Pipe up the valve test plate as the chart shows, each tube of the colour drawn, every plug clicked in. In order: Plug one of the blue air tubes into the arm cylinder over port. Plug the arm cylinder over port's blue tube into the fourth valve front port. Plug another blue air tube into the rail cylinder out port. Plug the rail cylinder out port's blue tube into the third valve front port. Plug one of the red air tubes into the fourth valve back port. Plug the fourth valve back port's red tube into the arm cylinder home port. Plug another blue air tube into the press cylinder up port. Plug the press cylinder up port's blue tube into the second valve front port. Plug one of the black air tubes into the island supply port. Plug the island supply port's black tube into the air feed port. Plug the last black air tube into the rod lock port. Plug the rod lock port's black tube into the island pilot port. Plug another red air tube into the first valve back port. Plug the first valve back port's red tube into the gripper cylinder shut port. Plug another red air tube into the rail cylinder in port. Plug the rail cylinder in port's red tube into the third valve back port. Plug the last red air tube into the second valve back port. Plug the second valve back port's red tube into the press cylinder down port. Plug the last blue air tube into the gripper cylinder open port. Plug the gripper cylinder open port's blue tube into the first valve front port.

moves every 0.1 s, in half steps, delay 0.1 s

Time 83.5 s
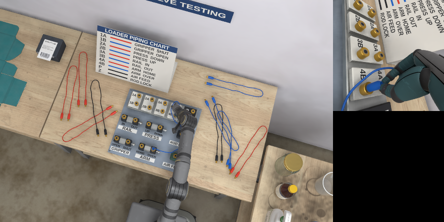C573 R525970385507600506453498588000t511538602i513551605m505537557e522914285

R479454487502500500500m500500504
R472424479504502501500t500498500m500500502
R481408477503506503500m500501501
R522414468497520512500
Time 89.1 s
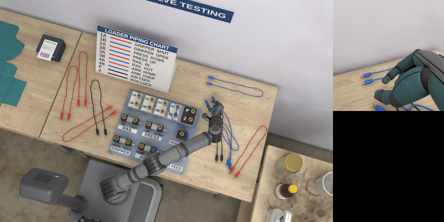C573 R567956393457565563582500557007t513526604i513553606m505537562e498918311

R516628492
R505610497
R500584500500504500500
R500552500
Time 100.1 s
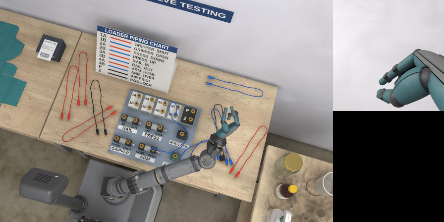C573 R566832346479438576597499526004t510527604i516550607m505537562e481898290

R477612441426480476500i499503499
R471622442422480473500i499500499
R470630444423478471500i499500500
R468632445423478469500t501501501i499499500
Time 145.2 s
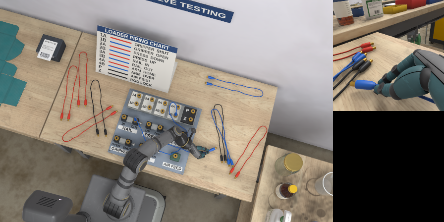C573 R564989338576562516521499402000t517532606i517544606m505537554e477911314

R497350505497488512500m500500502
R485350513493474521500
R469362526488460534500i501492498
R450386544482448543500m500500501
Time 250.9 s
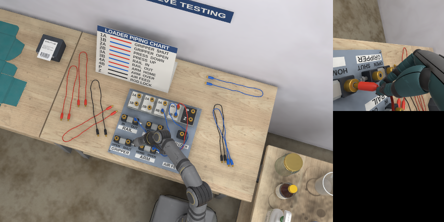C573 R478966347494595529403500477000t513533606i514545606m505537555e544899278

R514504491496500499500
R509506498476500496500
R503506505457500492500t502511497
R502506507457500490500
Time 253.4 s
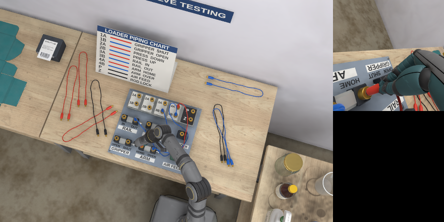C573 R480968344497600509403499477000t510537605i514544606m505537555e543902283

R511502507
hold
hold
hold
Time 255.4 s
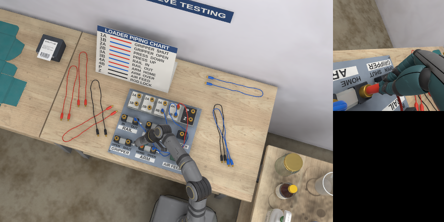C573 R480969345497600509403499477000t510537605i515543606m505537555e544903284

R504494501t503490499i499510500m500500506
R507486487500500500500t503490499i498512499
R508474473i498511499
R509444463t500497500m500500501
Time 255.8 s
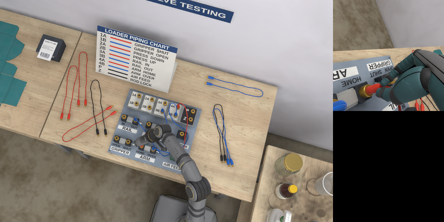C573 R481968344498600508403500477002t512528604i513549605m505537562e544902283

R508414465i500501501
R508390477i500498501
R505384487t500501500
R503400495
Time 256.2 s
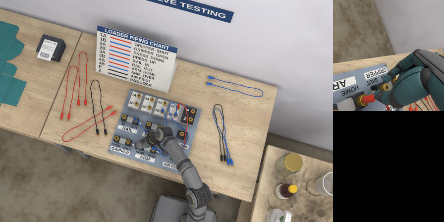C573 R482957339498600509403500477008t513525604i513555605m505537562e544897275

R500424498
R502456500
R502478500
hold
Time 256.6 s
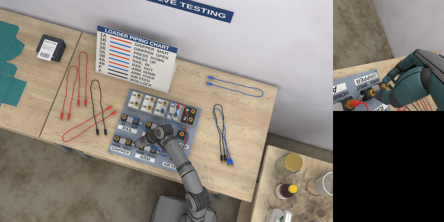C573 R482943338498600509403500477006t513526604i513553605m505537563e543896273

R502498500
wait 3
R504500501
R523506514
R577526541500500498500
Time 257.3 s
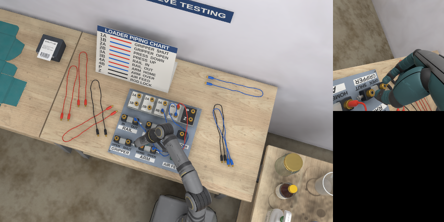C573 R482942338498600509403500477006t513526604i513553605m505537563e542896273

R657554573501500494500e532518528
R752586591502500492500e552530539
R833616580498500491500e573542546
R886636537494498492500e594554547
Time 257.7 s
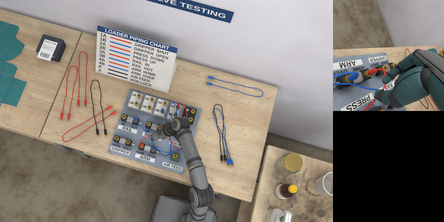C573 R507951350500600509403502477006t513526604i513553605m505537563e547898277

R902644477489494493500e604562539
R877634419488492497500e603564525
R820612383487492501500e594558512
R741584379489494504500e573548503
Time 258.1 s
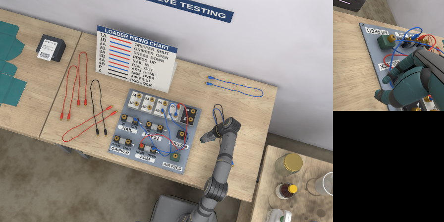C573 R569973347502600505403503475006t513526604i513553605m505537563e562907284

R654552405491496504500e549532499
R579528445
R532510477498498500500
hold
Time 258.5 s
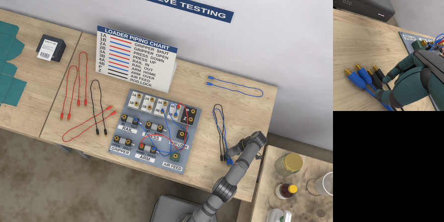C573 R594982332499600500404499473006t513526604i513553605m505537563e572914284

hold
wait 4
R498500500
R496500499
hold
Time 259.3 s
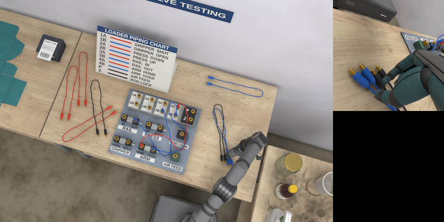C573 R595982332500600500404500472006t513526604i513553605m505537563e573914284

hold
hold
hold
R503510505
R504522507498500500500
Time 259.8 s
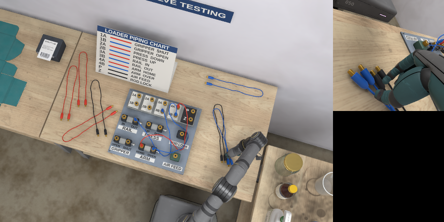C573 R594982332500600500404500472006t513526604i513553605m505537563e572913284

R506536508
R506542508498502500500
R505538503
R504530501
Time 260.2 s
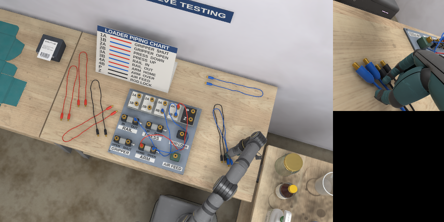C573 R595988333500600499404500473006t513526604i513553605m505537563e574916285

hold
hold
hold
Rt500504500i500496500
hold
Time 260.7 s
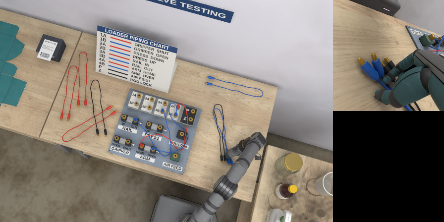C573 R595990333500600499404500473006t513526604i513553605m505537563e574918286

hold
Rt500504500i501495500
Ri501495500
Rt500503500i501494500
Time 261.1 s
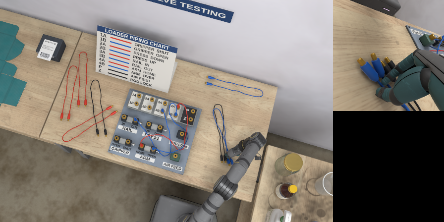C573 R595990333500600499404500473000t513530604i513550606m505537563e574918286

Rt500504500i501493499
Ri501493498
Rt500504500i501493498
Rt500504500
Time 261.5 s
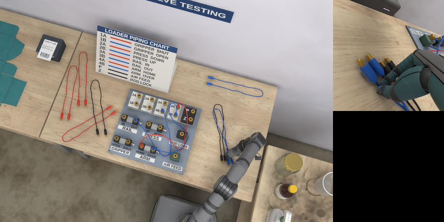C573 R595990333500600499404500473000t513534604i514545606m505537563e574918286

Rt500505500
Rt500506500
Rt500503499i500497499
Rt500507497i501493498m500500499
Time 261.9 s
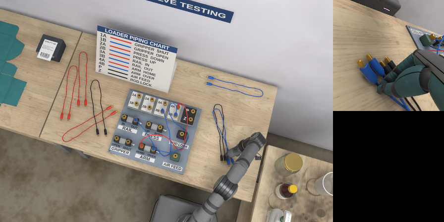C573 R596990333500600499404500473000t513536605i514545606m505537563e574918286

Rt501512496i502488496m500500497
Rt501513496i502487496
Rm500500497
Rm500500497
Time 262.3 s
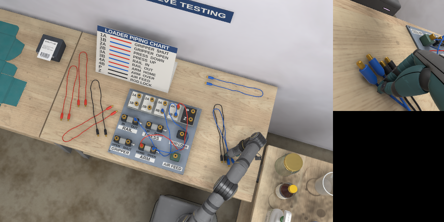C573 R596990333500600499404500473000t513536605i514543606m505537560e574918286

Ri502487495
Rm500500497
hold
R500502500m500500497
R504502491
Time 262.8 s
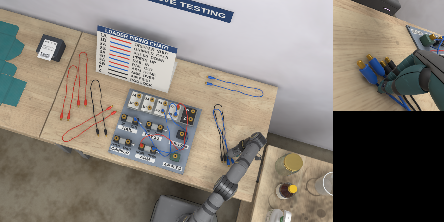C573 R596990333500600499404500473000t513537605i514544606m505537556e574918286

R508502477m500500498
R513502462m500501498
R516502452
R515502444
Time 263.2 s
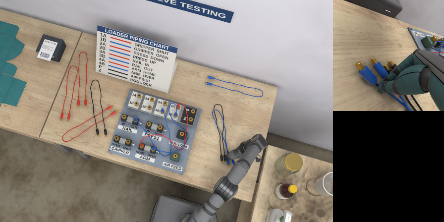C573 R597990330500600499404500473000t513537605i514544606m505537553e574916285

R514502442t501513496
R509502438
R505502437
R496502437
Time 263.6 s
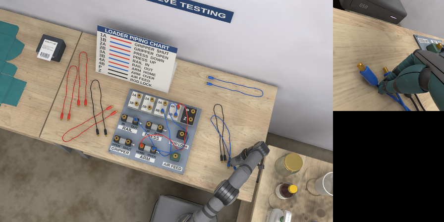C573 R598990321500600500404500473000t511537605i514543605m505538553e574912280

R488502439
R482502444
R479502450
R481502458
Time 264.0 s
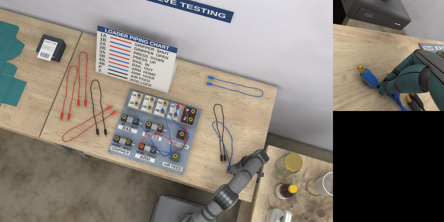C573 R597990312500600500404500473000t510536605i514542605m505538553e572907275

R485502470
R491502479498500501500
hold
hold
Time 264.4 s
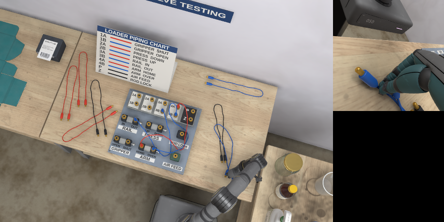C573 R594990307500600499404500473000t510536605i514542605m505538553e570903272

R499502498
hold
hold
hold
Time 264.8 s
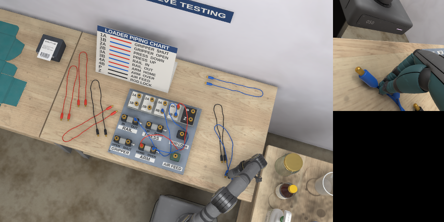C573 R594990307500600499404500473000t510536605i514542605m505538553e570903272

R500500500
hold
hold
hold
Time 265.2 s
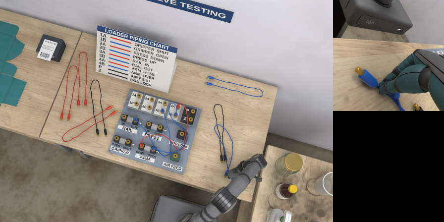C573 R594990307500600499404500473000t510536605i514542605m505538553e570903272

R500500500
hold
hold
hold
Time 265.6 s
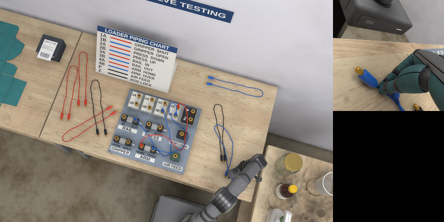C573 R594990307500600499404500473000t510536605i514542605m505538553e570903272

hold
Rt504509497i501493497m500500501
R500502500t503499499i499503500m500499503
Rt503491499i499510500m500497507
Rt503490499i498511500m500499508
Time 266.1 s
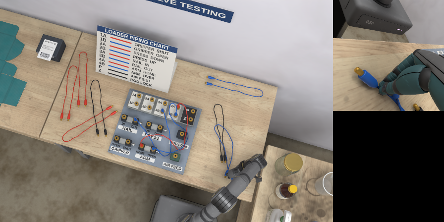C573 R594990307500600499404500473000t510536605i514542605m505538554e570903272

Rt503489499i499511500m500498504
Rt501493500i499505501m500500502
Rt501498500m500500502
Rt500501500
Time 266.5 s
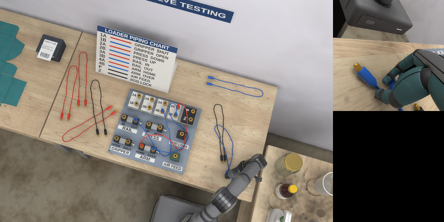C573 R594990307500600499404500473007t513525604i513553605m505536560e570903272

Ri500499500
R500500500
R500498500i500499499
R500494500
R500476500
R500452500498498500500
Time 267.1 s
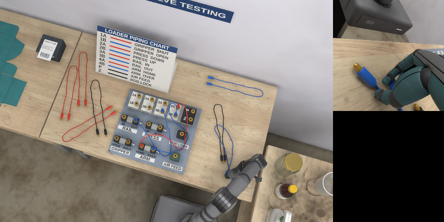C573 R594990307500600499404500473006t513526604i513552605m505536562e570903272

R505420495489494495500
R513398491477488492500
R530406476460482486500
R544432461449478482500
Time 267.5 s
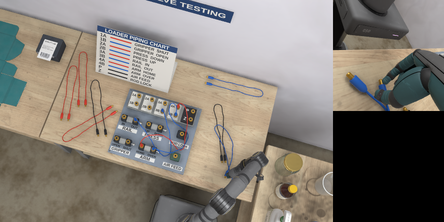C573 R595980306502600494404500471006t513526604i513552605m505536563e567901270

R548464456451478482500
R542484463461482484500
R526494475476488490500
R515498487487494495500
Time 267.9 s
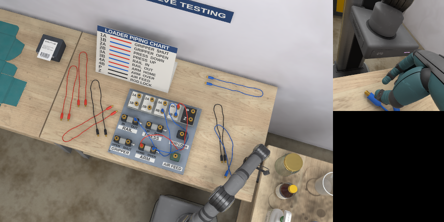C573 R602971299513595471408500460006t513526604i513552605m505536563e567903274

hold
hold
hold
hold
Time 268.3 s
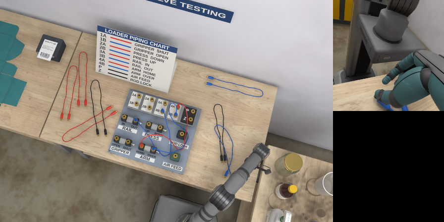C573 R604971298516593466410500457006t513526604i513552605m505536563e568903275

B502503500
B507512500
B514526500
B521540500
B526549500
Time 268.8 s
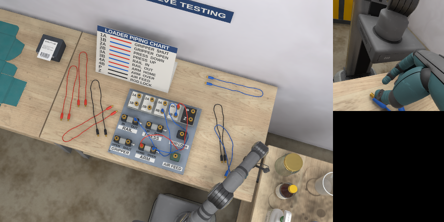C573 R601971301515593466410499457006t513526604i513552605m505536563e564903278

B528552500
R500500502 B527550500
B523542500
B516529500
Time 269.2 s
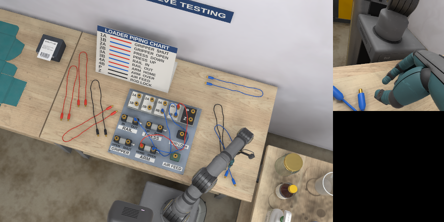C573 R584971317516593466410500457006t513526604i513552605m505536563e548903294

R503500497500500500500 B508514500
hold
hold
hold
